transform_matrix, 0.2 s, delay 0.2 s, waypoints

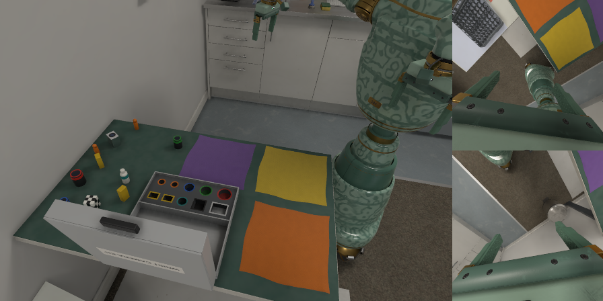R 421 -421 348, 3 -8 -100, 90 43 -1, 110. L 409 276 388, 0 0 -100, 0 -100 0, 110. Base. Camera 1078 589 798, -32 -65 -69, -90 43 1
right matrix: -0.429 0.903 0.033 0.421 0.899 0.430 -0.081 -0.421 -0.087 -0.005 -0.996 0.348; gripper: 0.110
left matrix: 1.000 0.001 0.000 0.409 0.001 -1.000 0.002 0.276 0.000 -0.002 -1.000 0.388; gripper: 0.110
base: 0.000 0.000 0.000

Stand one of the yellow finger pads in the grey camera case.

right matrix: -0.439 0.898 0.031 0.421 0.894 0.440 -0.080 -0.421 -0.085 -0.008 -0.996 0.348
base: 0.004 -0.011 0.018
